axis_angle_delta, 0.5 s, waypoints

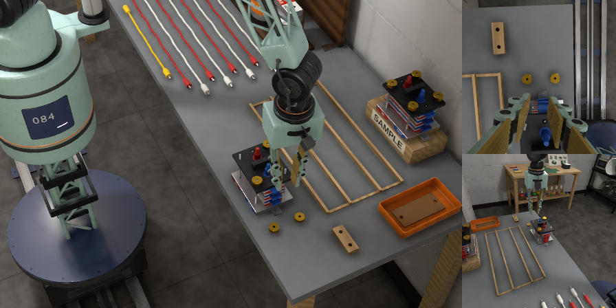R 624 458 155, -1 -1 -100, -19 -98 1, 33. Base. Camera 1487 -120 1428, -59 29 -75, 45 89 -1

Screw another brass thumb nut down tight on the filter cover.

position: 3.2 2.9 -9.3; rotation: 0.01 -0.01 1.00 28.7
base: 0.0 0.0 0.0
